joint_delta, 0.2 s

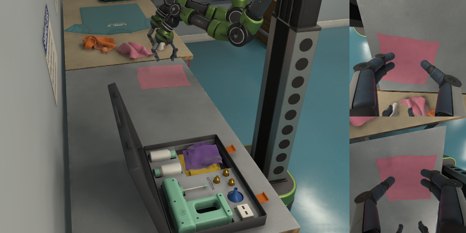R joints 26 -7 112 17 -70 154, 449 -370 154, -2 0 -100, -100 1 2, 54, tips 0 -36 145, 12 35 147, -12 35 146. L joints -51 18 81 -30 -75 -128, 459 -167 153, -2 0 -100, 100 -1 -2, 55, tips 0 37 145, 12 -35 147, -12 -35 147. Torso joints 762. Base. Camera 757 1422 884, -18 -81 -56, -98 21 0

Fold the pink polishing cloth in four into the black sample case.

R500498490501512496499t500500500i500500500m500500500 L500499489498510506499t500500500i500500500m500500500 T475 B500500500
